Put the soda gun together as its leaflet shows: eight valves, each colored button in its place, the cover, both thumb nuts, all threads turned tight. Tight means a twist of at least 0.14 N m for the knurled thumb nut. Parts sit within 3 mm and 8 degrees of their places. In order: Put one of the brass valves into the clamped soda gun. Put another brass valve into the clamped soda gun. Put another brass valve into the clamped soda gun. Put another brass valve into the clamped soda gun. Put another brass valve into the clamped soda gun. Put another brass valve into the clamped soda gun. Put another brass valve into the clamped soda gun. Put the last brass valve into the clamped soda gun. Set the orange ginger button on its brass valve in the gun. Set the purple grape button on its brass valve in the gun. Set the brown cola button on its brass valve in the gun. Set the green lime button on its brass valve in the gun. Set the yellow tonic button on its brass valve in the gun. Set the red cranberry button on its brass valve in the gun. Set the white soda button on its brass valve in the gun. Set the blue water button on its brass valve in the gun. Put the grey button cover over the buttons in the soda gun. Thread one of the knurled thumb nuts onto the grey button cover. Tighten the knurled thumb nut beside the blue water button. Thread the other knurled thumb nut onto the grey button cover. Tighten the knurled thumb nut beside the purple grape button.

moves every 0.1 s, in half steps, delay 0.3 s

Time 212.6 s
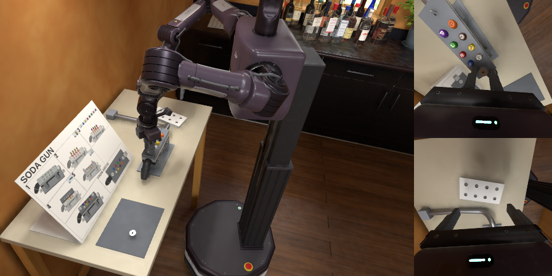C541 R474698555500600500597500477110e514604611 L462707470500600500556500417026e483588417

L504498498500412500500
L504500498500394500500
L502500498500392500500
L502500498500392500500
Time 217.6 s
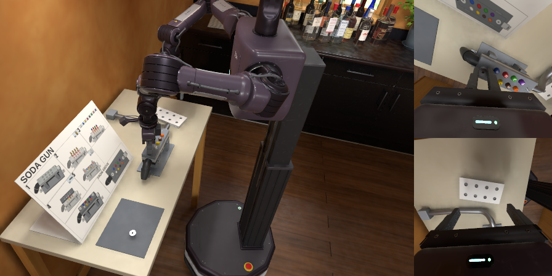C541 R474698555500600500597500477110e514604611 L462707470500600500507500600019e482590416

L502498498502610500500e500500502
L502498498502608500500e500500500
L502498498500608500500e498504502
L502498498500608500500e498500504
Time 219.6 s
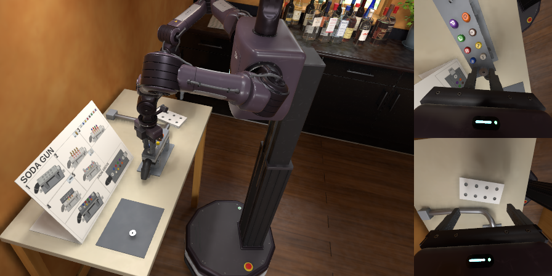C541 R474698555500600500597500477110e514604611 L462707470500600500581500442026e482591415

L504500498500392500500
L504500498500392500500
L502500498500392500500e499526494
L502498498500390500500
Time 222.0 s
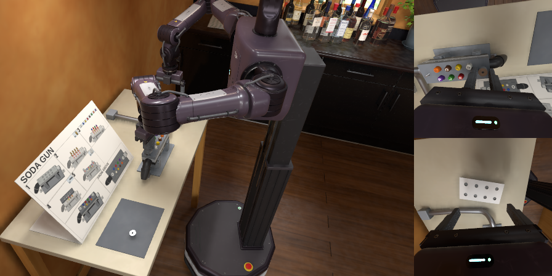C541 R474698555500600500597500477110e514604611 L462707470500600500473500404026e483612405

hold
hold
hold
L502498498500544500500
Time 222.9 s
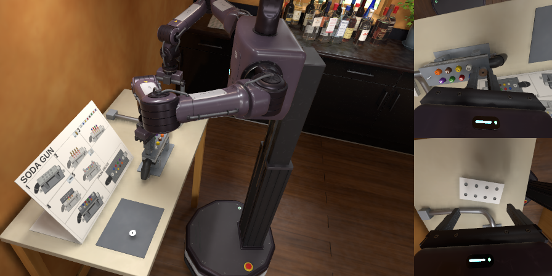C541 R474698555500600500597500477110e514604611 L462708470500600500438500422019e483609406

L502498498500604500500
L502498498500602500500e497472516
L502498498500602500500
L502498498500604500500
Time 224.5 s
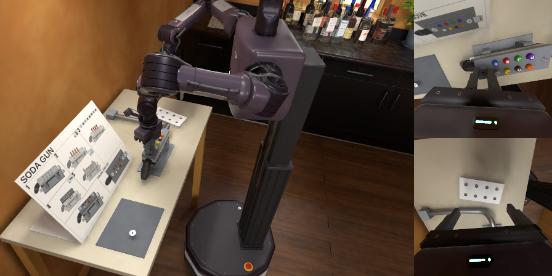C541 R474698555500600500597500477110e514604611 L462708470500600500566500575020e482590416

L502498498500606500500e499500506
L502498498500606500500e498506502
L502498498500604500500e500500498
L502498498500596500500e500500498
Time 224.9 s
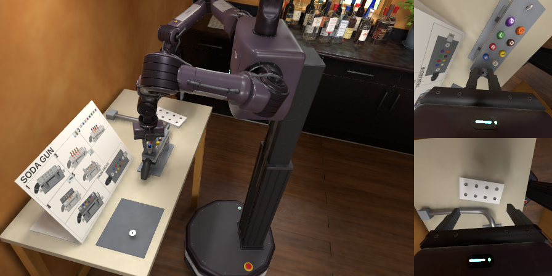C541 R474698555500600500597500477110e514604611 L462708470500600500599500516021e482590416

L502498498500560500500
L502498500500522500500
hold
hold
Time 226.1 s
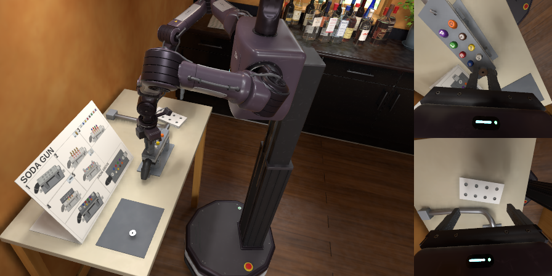C541 R474698555500600500597500477110e514604611 L462707470500600500557500418020e483588417

hold
hold
hold
hold
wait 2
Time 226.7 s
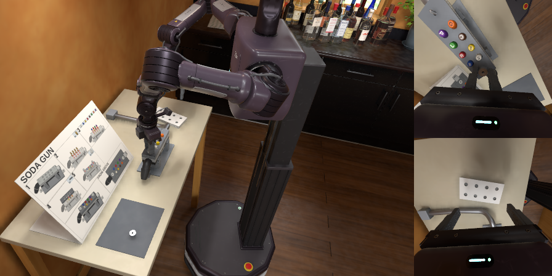C541 R474698555500600500597500477110e514604611 L462708470500600500556500417028e483588417

L502484498
L501474492500496502505
L502480472500478502500
L502492450500458500500
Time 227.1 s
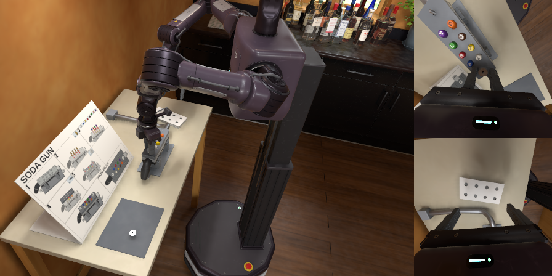C541 R474698555500600500597500477110e514604611 L462707470501600500556500417028e483588417

L498496432502438500500e516520430
L497500422500426500500e521534416
L497500418500420500500
L499500420500420500500
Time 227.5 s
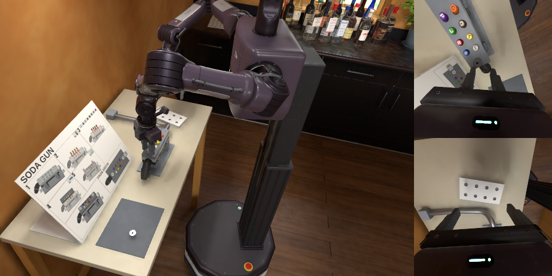C541 R474698555500600500597500477110e514604611 L461704461500600500578500438033e486588406

L499500422500420500500e534530433
L499498422500420500500e538534434
L497498420500420500500
L497500420500420500500
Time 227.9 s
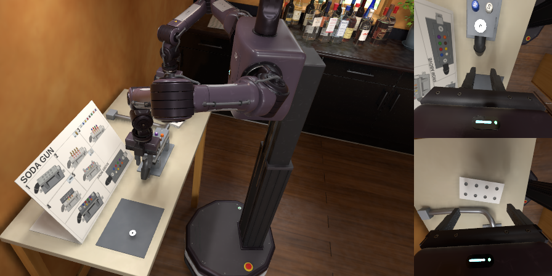C541 R474698555500600500597500477110e514604611 L461704443500600500600500495033e493594389

L497500418498420500500
L497500420500420500500
L497498422500418500500
L497498422500420500500
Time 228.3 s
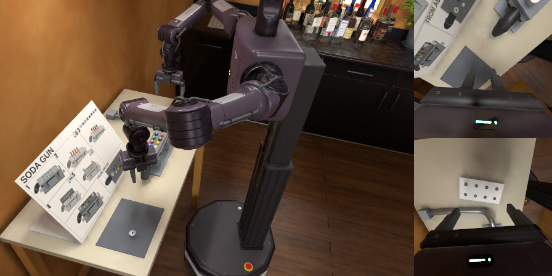C541 R474698555500600500597500477110e514604611 L460704427500600500588500548033e501598379

L497500422498420500500
L499504424498420500500e526508482
L498516430500422500500e521510486
L499532440500424500500e509518493
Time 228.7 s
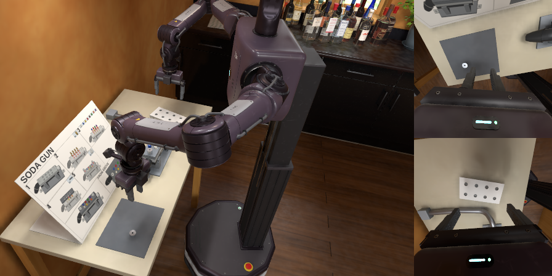C541 R474698555500600500597500477110e514604611 L458704407500600500536500593033e513602369

L500552458498424500500
L500566476498424500500
L501570490500428500500
L500564498500438502500
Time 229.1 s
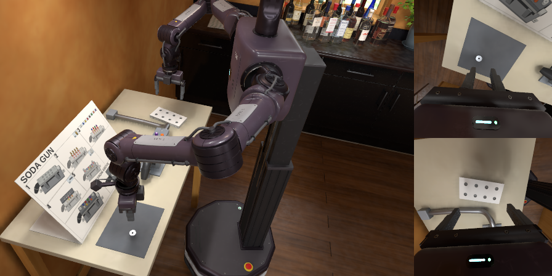C541 R474698555500600500597500477110e514604611 L458711394501600500476500597033e516606366

L502548500498464502500
L502530500
L502512502500498502500
hold
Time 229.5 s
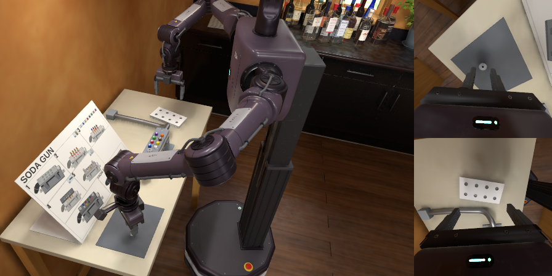C541 R473698555500600500597500477110e514604611 L458724393501600500438501579033e514612368

L502498500
hold
hold
hold
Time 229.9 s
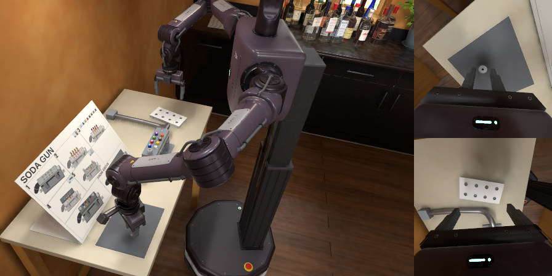C541 R474698555500600500597500477110e514604611 L458727393500600500436500577033e513614368

hold
L502498502
L502498504
hold
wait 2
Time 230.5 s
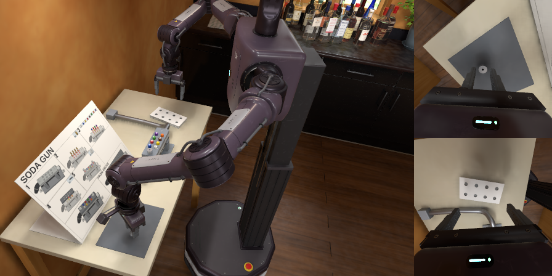C541 R474698555500600500597500477110e514604611 L458727393500600500437500577033e513614368

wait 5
L502504498
L502510498
L502516498
L502518500
hold
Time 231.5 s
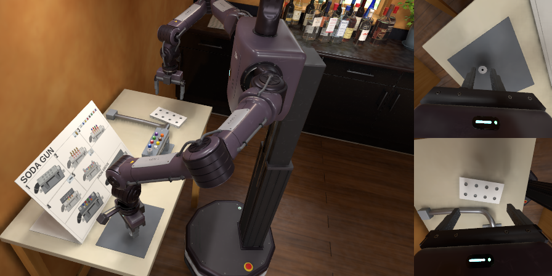C541 R474698555500600500597500477110e514604611 L458728393500600500436500577033e513614368

hold
L502498500500500500467
hold
hold
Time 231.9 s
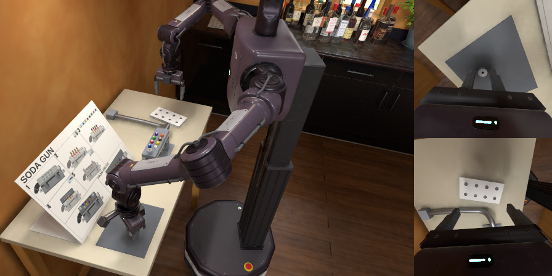C541 R474698555500600500597500477110e514604611 L458731393500600500437500577033e512616369

hold
hold
hold
hold
hold
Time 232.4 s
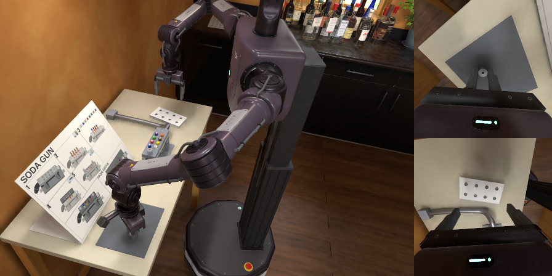C541 R474698555500600500597500477110e514604611 L458731393500600500437500577021e512616369

L502478502
L502454502500496500500
L502426504500480500500e513472489
L505410508500464500500e519466486
L504406518500458500500e517470488
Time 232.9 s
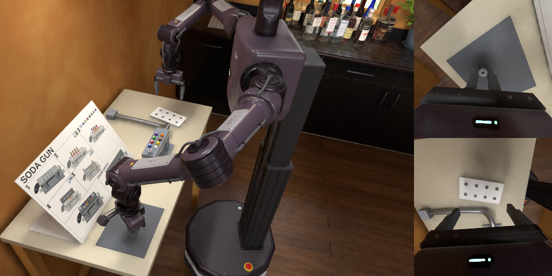C541 R474698555500600500597500477110e514604611 L457726393500600500436500577021e513614368

L507414532500460498500e508476495
L508436545500464498500e492484505
L507462560500466498500e481492510
L509482580500462500500e468498519
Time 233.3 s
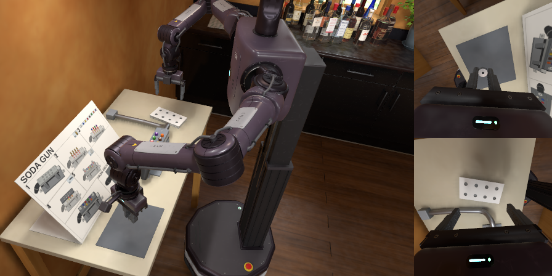C541 R474698555500600500597500477110e514604611 L458709396500600500418500558021e518608365

L512496593500458500500e456502526
L513498601500456500500e449504533
L515500603500456500500e445504539
L515500601500456500500
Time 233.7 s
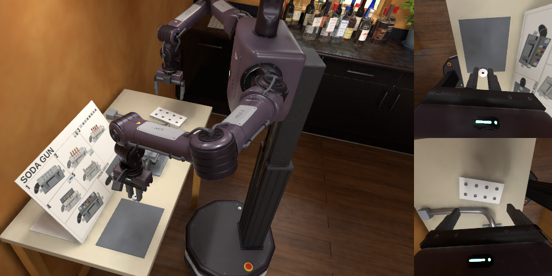C541 R474698555500600500597500477110e514604611 L460702413500600500404500528021e512606369

L513496601502454500500e444500551
L515498601502454500500e441490561
L513500599500454500500e442494567
L513500599500454500500e444490575
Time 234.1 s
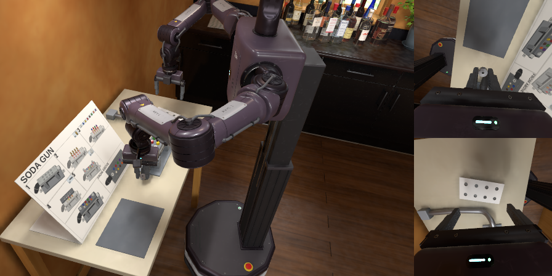C541 R474698555500600500597500477110e514604611 L462702433500600500400500499021e503607376

L515500599500454500500e450496575
L515496601502456500500e457508580
L515498601502456500500e461498584
L513498597500454500500e466482591
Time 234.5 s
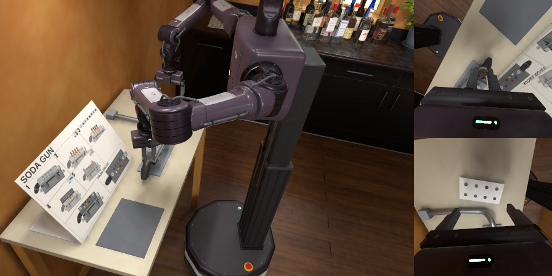C541 R474698555500600500597500477110e514604611 L465702456500600500407500464021e491605390

L513496597500454502500e472486597
L515498599500454500500e478506594
L515500597502456500500e485516586
L514502585502462500500e493514579
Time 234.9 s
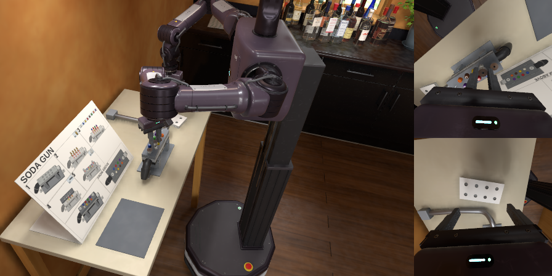C541 R474698555500600500597500477110e515605611 L467702479500600500425500434021e482604410

L510500571502468502500e498498570
L508502547500480502500e501496552
L506506526500492500500e501504530
L503504510
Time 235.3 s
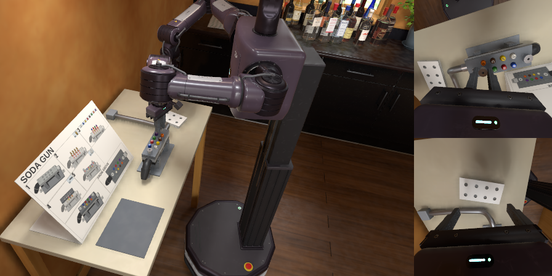C541 R474698555500600500597500477110e514604611 L470702501500600500451500413021e478605433

L502500500
hold
hold
hold
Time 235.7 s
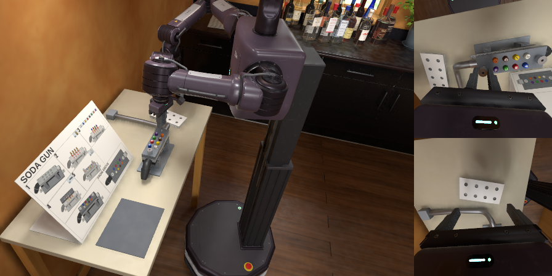C541 R474698555500600500597500477110e514604611 L470703505500600500454500411021e478606437

hold
hold
hold
hold
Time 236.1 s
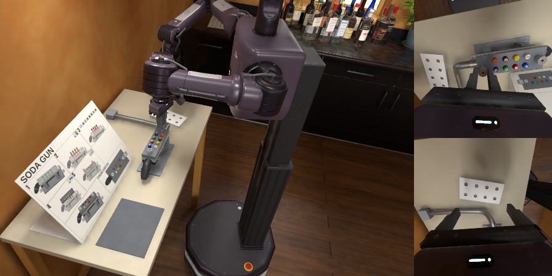C541 R474698555500600500597500477110e514604611 L470703505500600500454500411021e478606437

hold
L502500496
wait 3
L504502496
L505508493
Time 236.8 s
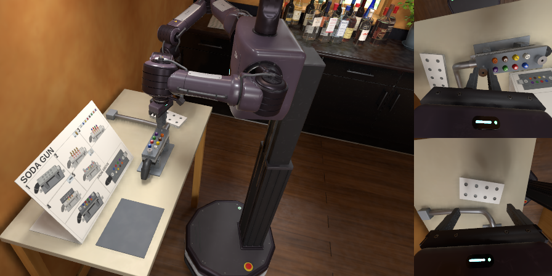C541 R474698555500600500597500477110e514604611 L470703505500600500454500411021e478606437

L506512495
L504512498
L502510496
L502508496
hold
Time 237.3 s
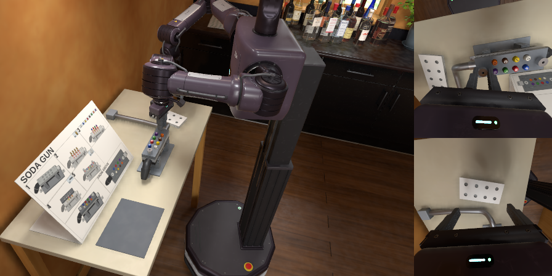C541 R474698555500600500597500477110e514604611 L471705504500600500454500411021e478607437

L502502496
hold
hold
L502502496500546500500
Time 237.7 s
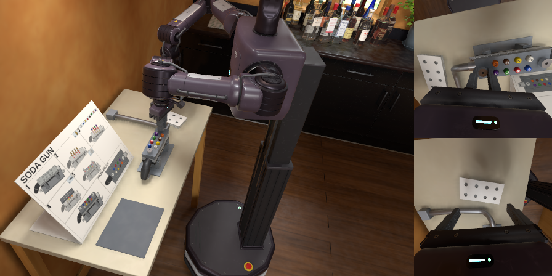C541 R474698555500600500597500477110e514604611 L471707505500600501454501411021e478608437

L502502496500592500500e504468518
L502502496500608502500
L500502496500610502500
L500502496498610500500
L500502498498610502500e509464529
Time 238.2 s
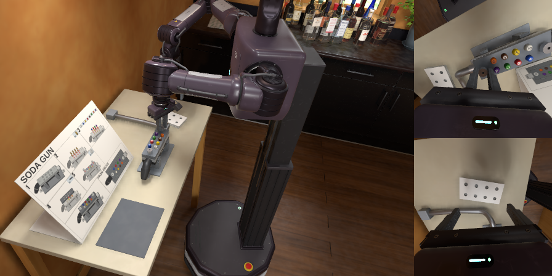C541 R474698555500600500597500477110e514604611 L470707504501600501420501440021e479602439

L502502498500610502500
L502502498500610500500
L502502498500610500500e505490516
L502502498500608502500e501504506
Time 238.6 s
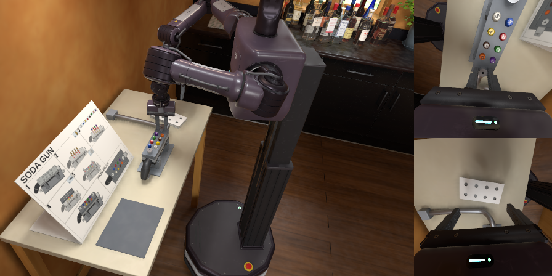C541 R474698555500600500597500477110e514604611 L470707504501600500400501509021e480597442

L502502498500610500500e498510502
L502502498500610500500e501502506
L504502498500608500500e501500506
L504502498500608500500e501502506
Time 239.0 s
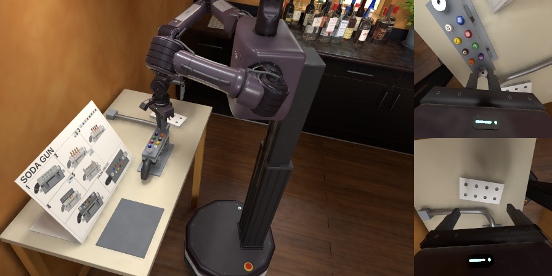C541 R474698555500600500597500477110e514604611 L470707505500600500449500586021e481593445

L504502498500610500500e498508502
L504502498500610500500e500504504
L506502497500608500500e500502504
L506502497500608500500e498508498
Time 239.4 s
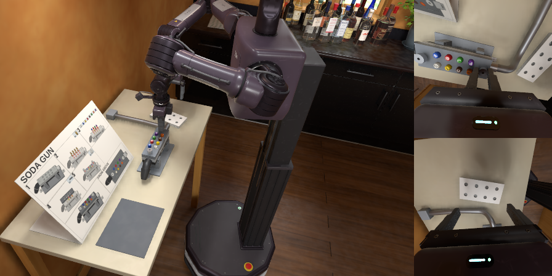C541 R474698555500600500597500477110e514604611 L470707505500600499519500598021e481593445

L506502495500610500500e498508498
L506502495500610500500e500502504
L506502495500610500500e500502504
L506502495500608500500e500504504
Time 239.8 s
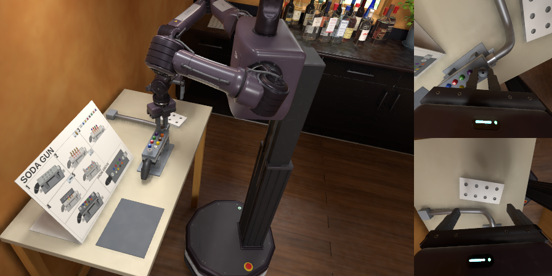C541 R474698555500600500597500477110e514604611 L470707505500600500586501551021e481593445

L506502495500608498500e500502504
L503502494498610500500e500502504
L503502494498610500500
L503502494498602500510
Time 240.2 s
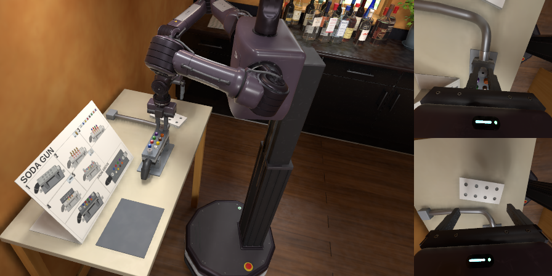C541 R474698555500600500597500477110e514604611 L470707505499600500592501461021e481592445

L503502494500564500506
hold
hold
hold
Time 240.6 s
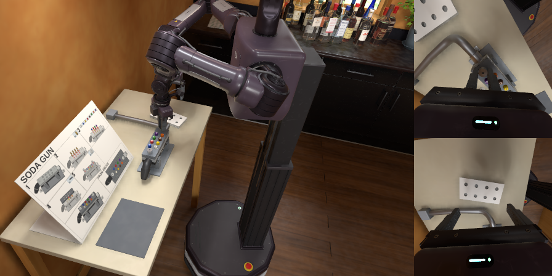C541 R474698555500600500597500477110e514604611 L471707505499600501544501410021e482589447

hold
L502498500500492500500
L502498500500454500500
L502498498500412500500
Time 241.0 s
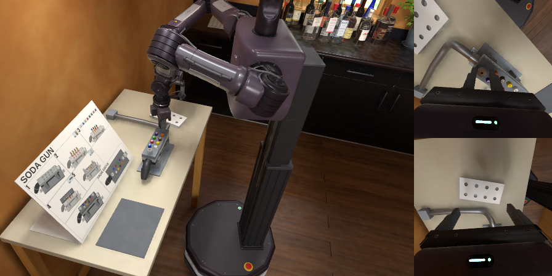C541 R473698555500600500597500477110e514604611 L471707504500600501535501407027e483589447

L502500498500394500500
L502500498500392500500
L504498498500392500500
L504498498500392500500
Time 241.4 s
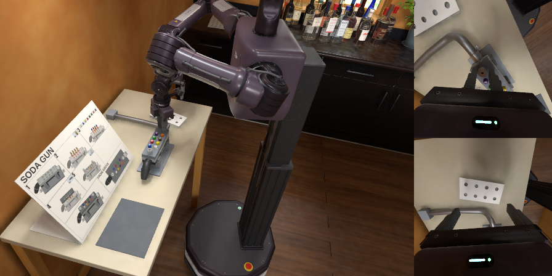C541 R474698555500600500597500477110e514604611 L471707504500600500566500425027e481592445

L502500500500392500500
L502500498500392500500
L502498498500392500500
L502498498500392500500
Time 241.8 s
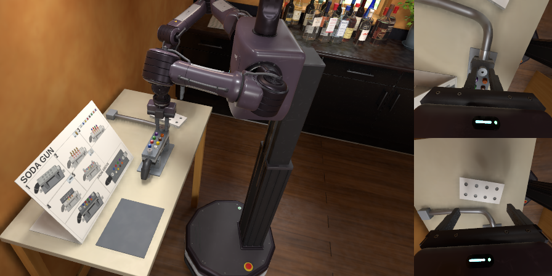C541 R474698555500600500597500477110e514604611 L471707504500600500600500508027e479603439

Re496500496 L502498498500392500500e500516500
L504498498498390502500e499504506
L504498498498392502500e501500506
L504500500500392500500e498502504
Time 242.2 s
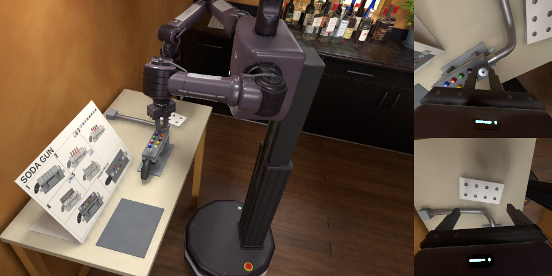C541 R474698555500600500597500477110e514604611 L470707504501600500561500580027e478609437

L502500498500390500500e498502502
L502498498500392500500e500496504
L502498498500392500500e498502502
L502498498500392500500e498504500
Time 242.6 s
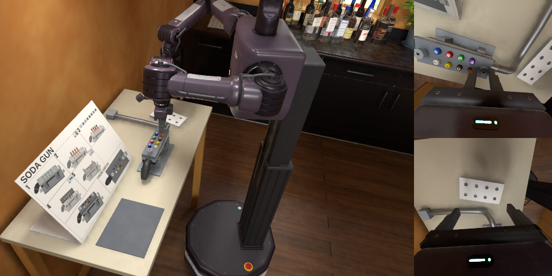C541 R474698555500600500597500477110e514604611 L471707504500600499481501598027e478609437

L502500498500392500500e498506500
L502498498500392502500e498498502
L502498498500390502500e498498502
L502498498500390500500e498500502
